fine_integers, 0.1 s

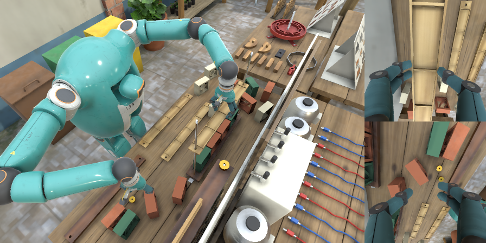R 349 -347 231, -4 8 -100, -99 -13 3, 50, tips 0 -34 145, 12 33 146, -12 33 146. L 547 104 293, 3 -2 -100, -98 22 -3, 48, tips 0 32 145, 12 -33 146, -12 -33 146. Base. Camera 636 -539 1049, -25 55 -80, 92 39 -3
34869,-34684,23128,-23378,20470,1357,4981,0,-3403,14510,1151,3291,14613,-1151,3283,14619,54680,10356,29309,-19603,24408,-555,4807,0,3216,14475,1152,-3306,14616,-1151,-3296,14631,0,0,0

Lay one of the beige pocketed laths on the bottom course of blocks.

34874,-34690,23173,-23374,20462,1347,4974,0,-3351,14511,1152,3272,14617,-1152,3262,14622,54593,10308,24009,-19583,24418,-602,3359,0,1031,13810,1151,-1435,14214,-1152,-1509,14234,-1,14,0
